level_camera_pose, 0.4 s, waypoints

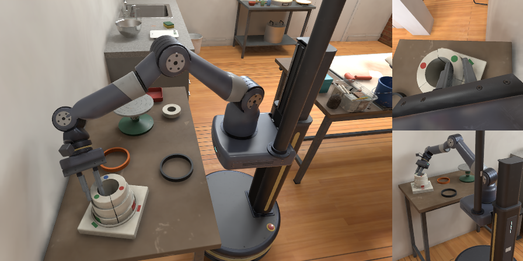R -271 574 379, 34 70 -62, -87 -1 -49, 23. Base. Camera 700, 2 65 76, 100 -3 0
R432644345534570438413499451023 B500500500

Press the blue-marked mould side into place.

R432644345535570438413499451038
